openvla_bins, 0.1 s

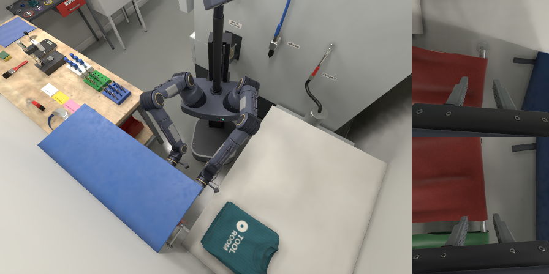R -242 248 993, -42 83 -37, -4 -42 -91, 45. L -97 339 946, -57 75 -33, -3 -42 -91, 45. Base. Camera 2055, -3 -42 -91

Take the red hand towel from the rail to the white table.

125 132 126 128 128 128 104 125 132 126 128 128 128 103 128 128 128
